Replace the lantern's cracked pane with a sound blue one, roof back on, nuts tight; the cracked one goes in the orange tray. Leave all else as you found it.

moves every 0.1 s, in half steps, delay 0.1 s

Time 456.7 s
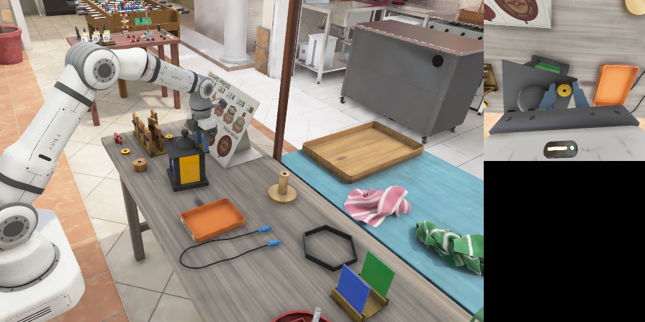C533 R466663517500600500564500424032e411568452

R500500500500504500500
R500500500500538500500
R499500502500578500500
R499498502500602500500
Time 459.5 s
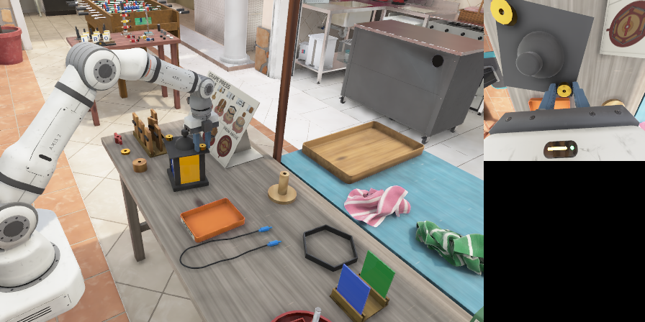C533 R466663518500600500586500550032e411568452

R498498499501606498500
R500500500500574500500
R500500500500532500500
hold
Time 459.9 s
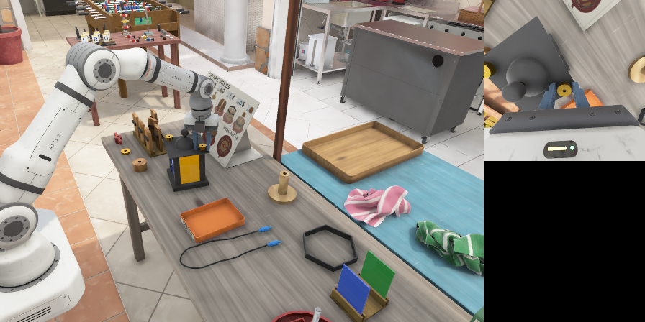C533 R466663517500600500600500491032e411568452

hold
R500498500500498500468
R500500500
hold
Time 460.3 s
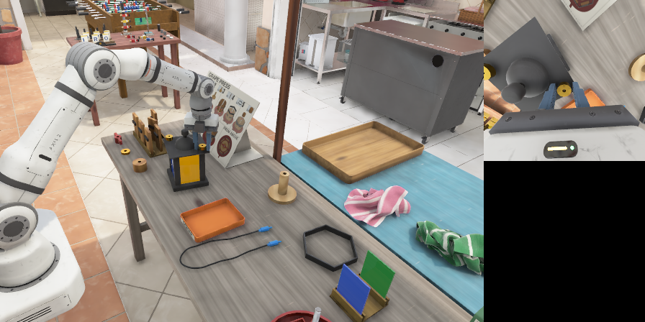C533 R466663517500600500600500491032e411568452

hold
R500500500500498500500
R500500500500466500500
R500500500500424500500
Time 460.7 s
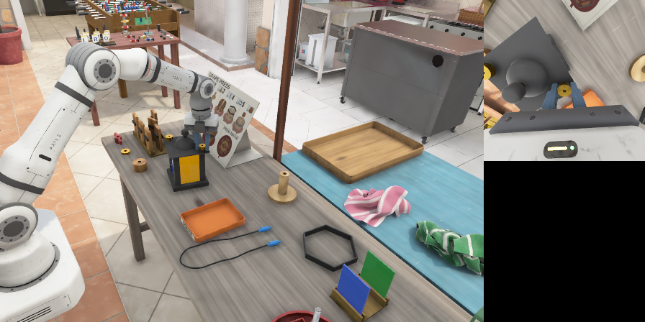C533 R466663517500600500600500493024e411568452

R500500500500398500500
R500500500499392502500
R500500500499390502500
R500500500499390502500
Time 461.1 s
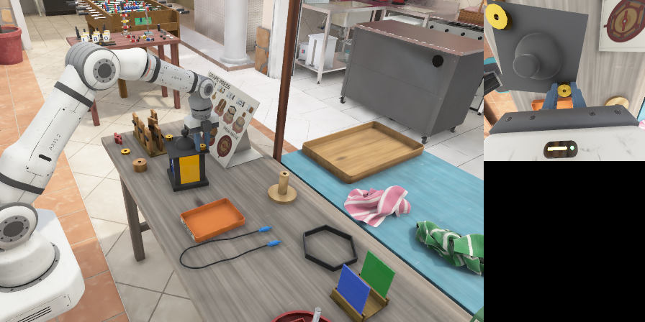C533 R466663517500600500579500561024e411568452

R500500500499392502500
R500500500499392502500
R500500500499392502500
R500500500497390500500
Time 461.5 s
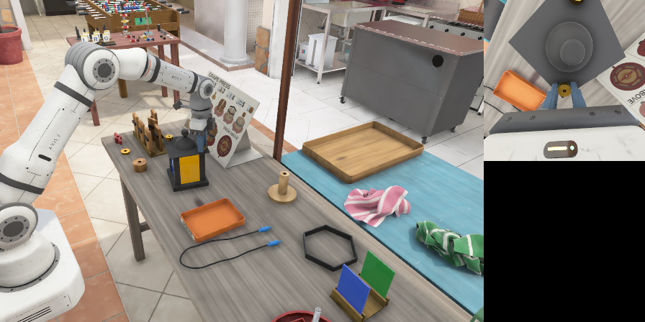C533 R466663517500600501513499599024e411568452

R500500500497390500500
R500500500497392500500
R500500500497392500500
R500500500497390500500
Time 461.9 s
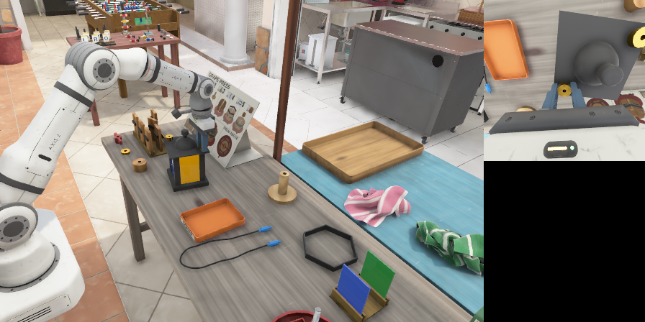C533 R466663517500600501439499579024e411568451

R500500500497390500500
R500500500497392500500
R500500500497392500500
R500500500498392499500
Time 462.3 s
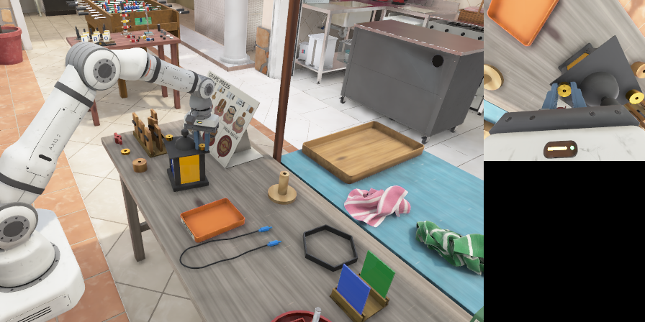C533 R466662517500600500401500513024e411568452

R500500500498390499500
R500500500499390502500
R500500500499392502500
R500500500497392500500
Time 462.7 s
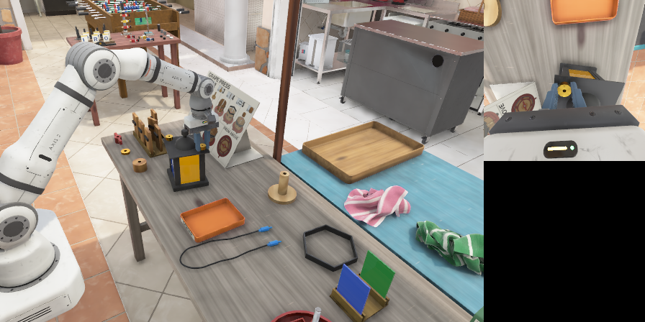C533 R466662517500600500421500439024e411568452

R500500500497392500500
R500500500499390502500
R500500500499390502500
R500500500499392502500
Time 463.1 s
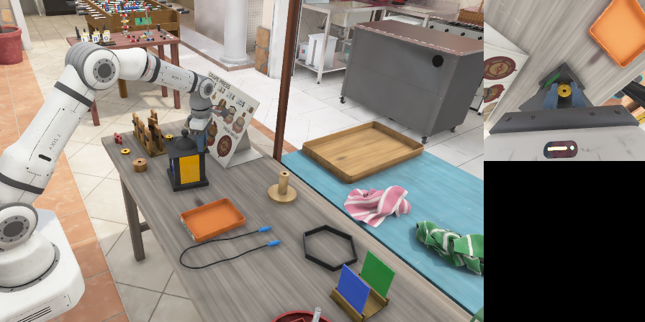C533 R466662517500600500488500401024e411568452

R500500500499392502500
R500500500497394500500
R500500500497426500500
R500500500497468500500
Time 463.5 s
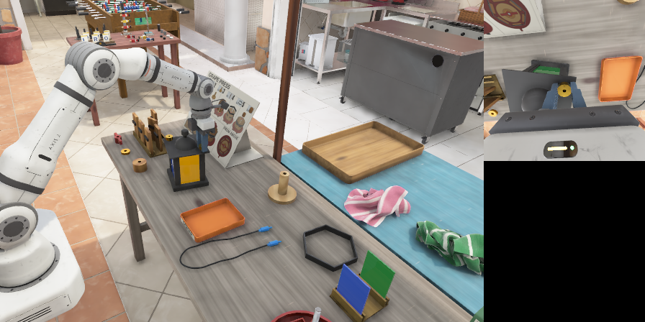C533 R466662517500600501559500419024e411568452

hold
hold
R500500500500500500510
R500500500500500500508
hold
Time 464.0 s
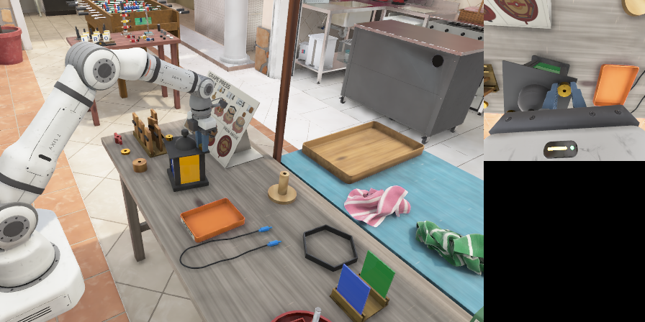C533 R466662517500600501564500423024e411568452

hold
R500498500500504500500
R500498500500536500500
R498500499500576500500
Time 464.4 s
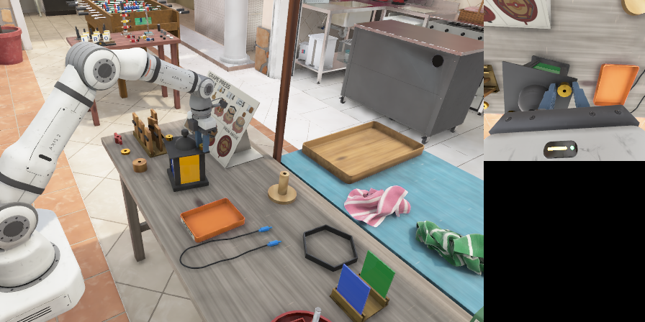C533 R466662518500600500561500421032e411568452

R498500499500600500500
R500500500501608498500
R500498500501610498500
R500500500500608500500
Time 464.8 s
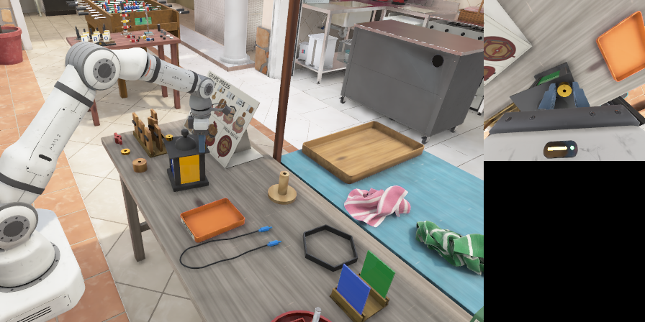C533 R466662518500600500494500400032e411568452

R500500500500608500500
R501500498500608500500
R500498500501608498500
R498498499501610498500
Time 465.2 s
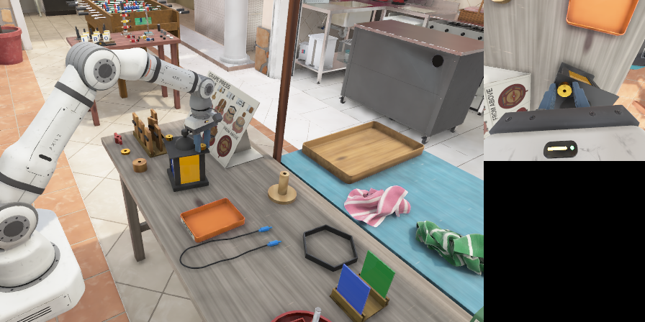C533 R466662517500600500426500433032e411568452

R498500499500610500500
R500500500500608500500
R500500500500608500500
R500500500500608500500
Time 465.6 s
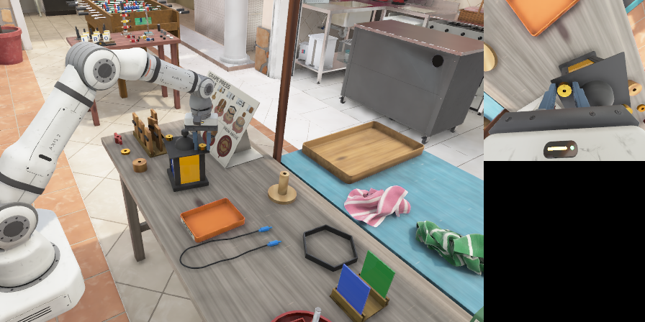C533 R466662518500600500400500505032e411568452

R500500500500608500500
R500500500501608498500
R500498500501610498500
R500498500501610498500
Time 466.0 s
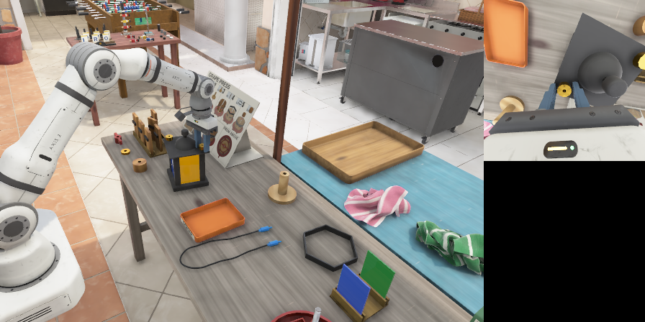C533 R466663518500600500433500574032e411568452

R500500500500608500500
R500500500500608500500
R500498500501608498500
R501498498501608498500
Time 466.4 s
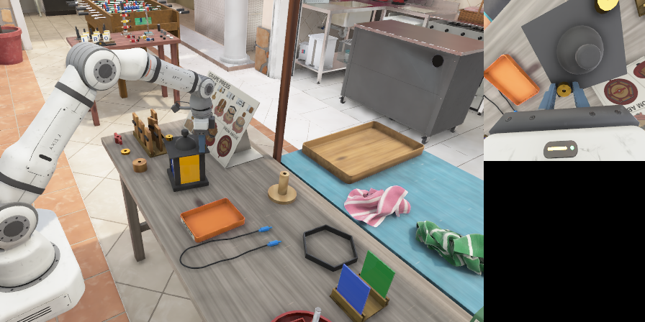C533 R466662518500600500506500600032e411568452

R498500499501608498500
R500500500500608500500
R500500500500608500500
R500500500501610498500
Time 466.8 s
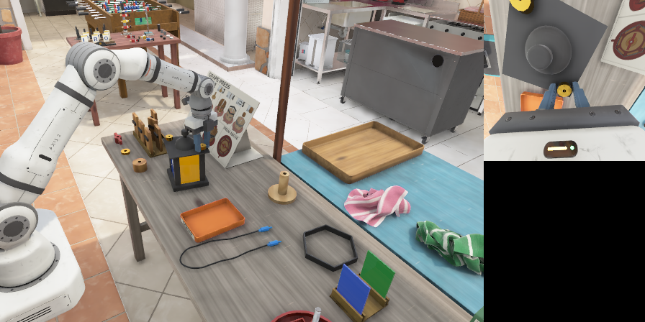C533 R466662518500600500574500567032e411568452

R498500499501610498500
R498498499501606498500
R500500500501572498500
R500500500500532500500
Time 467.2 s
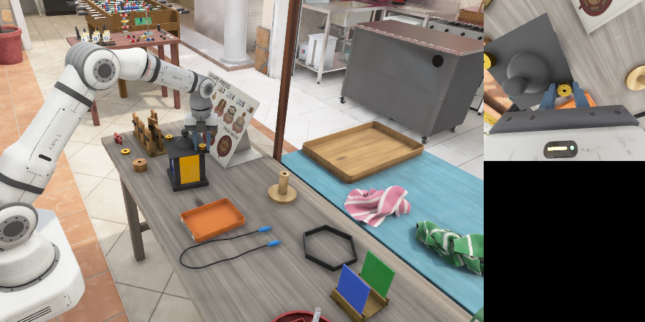C533 R466662517500600500600500497032e411568452

hold
hold
R500498500500498500468
hold
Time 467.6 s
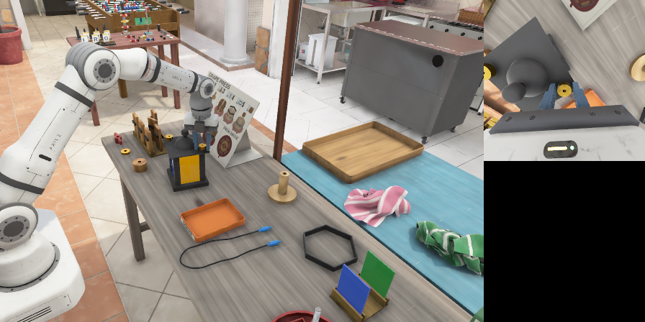C533 R466662517500600500600500491032e411568452

hold
R500500500
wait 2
R500500500500498500500
R500500500500466500500
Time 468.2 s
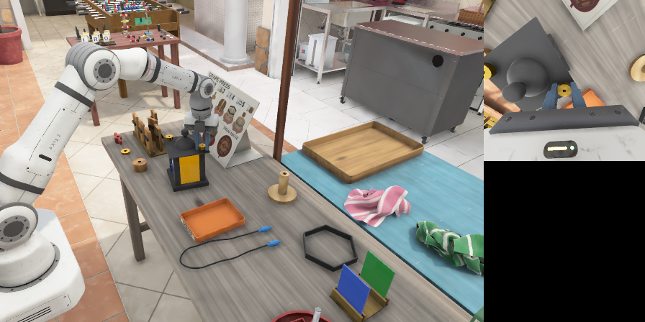C533 R466662517500600500600500491024e411568452

R500500500500424500500
R500500500500398500500
R500500500499392502500
R500500500499390502500
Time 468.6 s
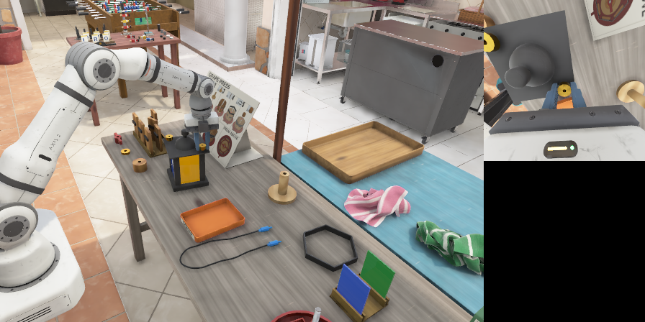C533 R466662517500600500593500536024e411568452

R500500500499390502500
R500500500499392502500
R500500500499392502500
R500500500499392502500
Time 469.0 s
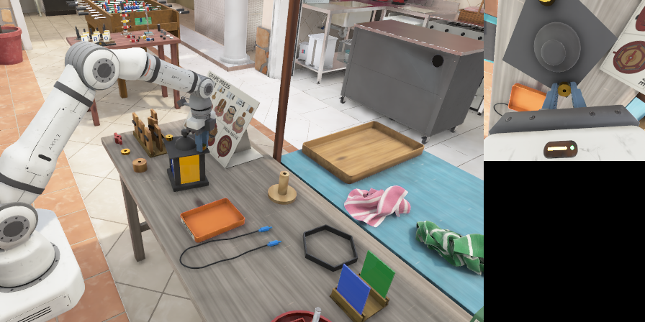C533 R466662517500600501541499591024e411568451

R500500500497392500500
R500500500497392500500
R500500500497390500500
R500500500497390500500
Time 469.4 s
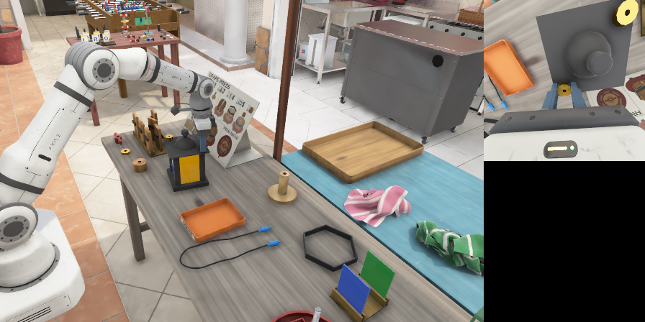C533 R466662517500600501465499594024e411568451

R500500500497392500500
R500500500497392500500
R500500500497390500500
R500500500497390500500
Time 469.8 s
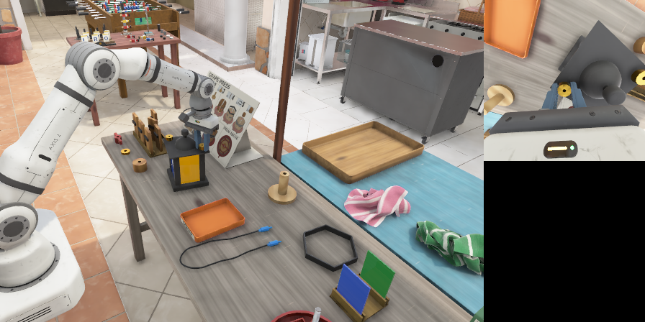C533 R466662518500600501409499541024e411568452

R500500500498392499500
R500500500498392499500
R500500500497392500500
R500500500497392500500
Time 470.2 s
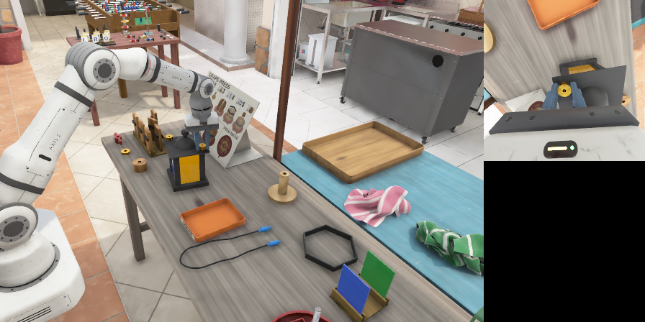C533 R466662517500600500407500464024e411568452

R500500500499390502500
R500500500499390502500
R500500500499392502500
R500500500499392502500
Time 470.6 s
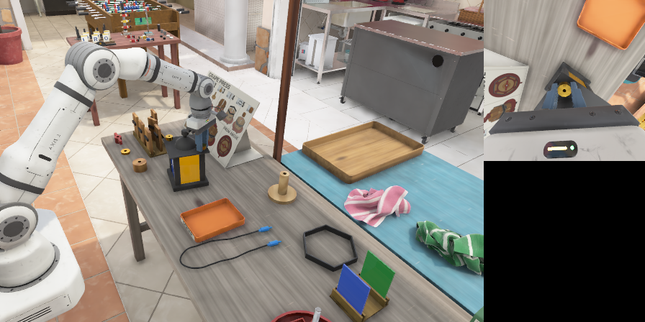C533 R466662517500600500460500409024e411568452

R500500500499392502500
R500500500497392500500
R500500500497394500500
R500500500497426500500
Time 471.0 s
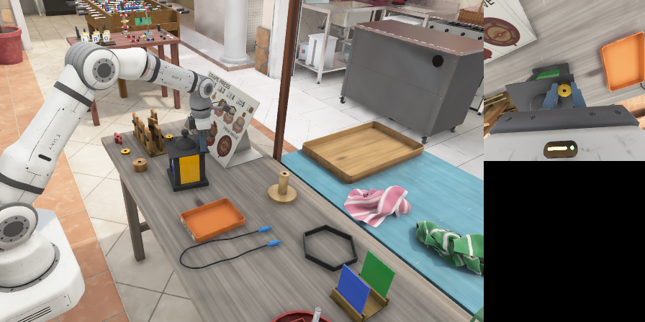C533 R466662517500600501535500406024e411568451

R500500500499468502500
hold
hold
R500500500498500499510
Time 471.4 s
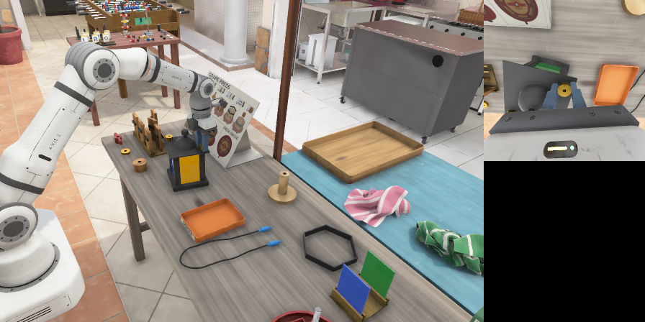C533 R466662517500600500564500423024e411568452

R500500500498500499508
hold
hold
R500500500500502500500
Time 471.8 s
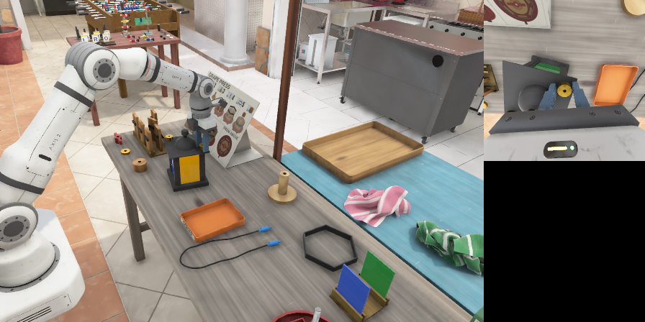C533 R466662518500600500564500423032e411568452

R500500500500534500500
R500498500500578500500
R501498498501602498500
R501500498501608498500
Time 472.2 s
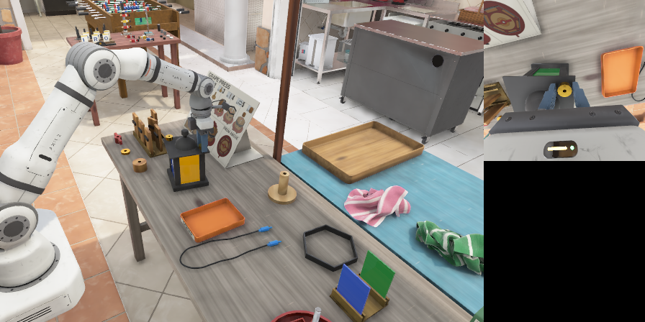C533 R466662518500600500533500406032e411568452

R498500499501608498500
R498500499500608500500
R500498500500608500500
R500500500501610498500
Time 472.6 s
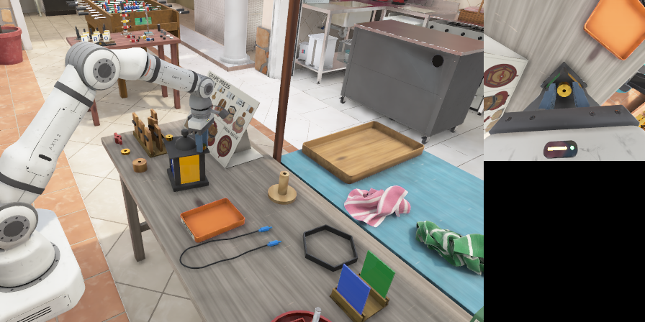C533 R466662517500600500457500410032e411568452

R500500500501610498500
R498498499501608498500
R500498500500608500500
R500500500500608500500
